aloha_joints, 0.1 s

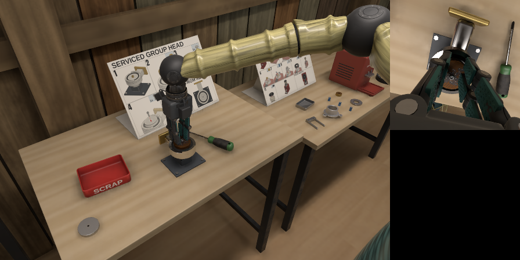R joints 104 11 69 83 -74 -74 50, 789 125 110, 0 0 -100, 29 -96 0, 24. Torso joints 655. Camera 77 317 704, 74 -26 -62, -34 -94 -2
[1.814, 0.195, 1.202, 1.450, -1.288, -1.292, 0.874, 0.21, 0.655]

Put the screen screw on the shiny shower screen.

[1.814, 0.195, 1.202, 1.449, -1.288, -1.291, 0.873, 0.00, 0.655]
